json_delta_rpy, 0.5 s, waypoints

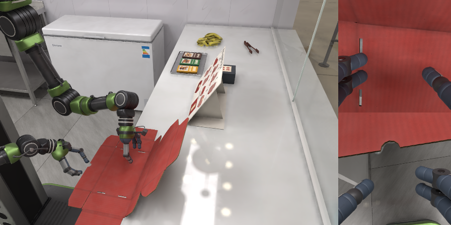R 344 0 783, 69 0 -72, -5 -100 -4, 49, tips 0 -34 145, 12 33 146, -12 33 147. L 568 65 849, 13 3 -99, 0 -100 -3, 66, tips 0 42 146, 12 -40 147, -12 -40 147. Base. Camera 905 -690 1661, -19 78 -60, 98 22 -1

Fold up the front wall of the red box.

{"right": {"position": {"x": 13.7, "y": 0.5, "z": -7.0}, "thumb": {"thumb_x": 0.0, "thumb_y": -0.3, "thumb_z": 0.0}, "index": {"index_x": 0.0, "index_y": 0.4, "index_z": 0.1}, "middle": {"middle_x": 0.0, "middle_y": -0.1, "middle_z": 0.1}}, "left": {"position": {"x": 2.5, "y": 0.4, "z": -32.1}, "rotation": {"roll": 0.0, "pitch": -0.1, "yaw": 0.0}, "grip": 0.53, "thumb": {"thumb_x": 0.0, "thumb_y": 0.4, "thumb_z": 0.0}, "index": {"index_x": 0.0, "index_y": -0.3, "index_z": 0.0}, "middle": {"middle_x": 0.0, "middle_y": -0.3, "middle_z": 0.0}}, "base": {"forward": 0.0, "left": 0.1, "turn_left": 0.0}}
